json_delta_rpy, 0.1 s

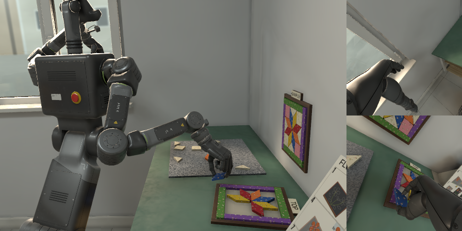R 21 -593 67, 1 0 -100, -2 -100 0, 20, tips 15 20 124, 15 67 125, 6 44 71, -10 41 63, -21 39 57. L 386 200 478, 0 0 -100, -100 0 0, 96, tips 15 12 123, 21 -106 124, 4 -106 125, -13 -107 122, -28 -104 102. Base. Camera -929 -822 527, 89 39 -23, 39 -92 -4

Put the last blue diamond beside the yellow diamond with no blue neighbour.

{"right": {"position": {"x": -20.3, "y": -16.7, "z": -3.0}, "rotation": {"roll": -0.1, "pitch": -0.1, "yaw": -4.9}, "grip": 0.05}}
